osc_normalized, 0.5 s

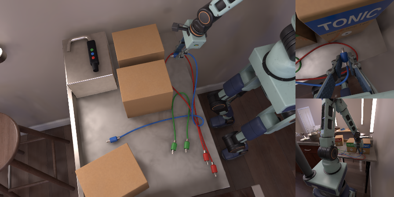R 383 -207 931, 28 -17 -95, -10 -98 15, 19. Base. Camera 638 401 1853, -7 -42 -90, -97 25 -4

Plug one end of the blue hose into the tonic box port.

[0.059, -0.141, -0.058, -0.040, -0.033, 0.093, 1.00, 0.000, 0.000, 0.000]
